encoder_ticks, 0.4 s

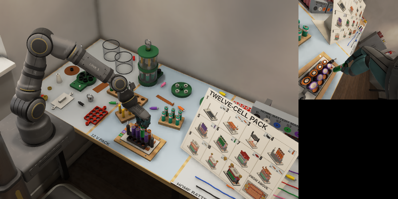R joints -3 21 -55 118 -20 23 61, 312 -359 969, -1 0 -100, 0 -100 0, 6, tips 13 25 104, 13 51 106, 6 38 53. Torso joints 566. Base. Camera -459 -913 2029, 60 40 -69, 56 -83 0
2014,2289,1423,3388,1820,2315,2739,6,13,25,104,13,51,106,6,38,53,566,0,0,2048

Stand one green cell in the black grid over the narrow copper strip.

2045,2341,1455,3395,1846,2264,2746,0,14,34,101,14,43,102,6,37,53,566,0,0,2048
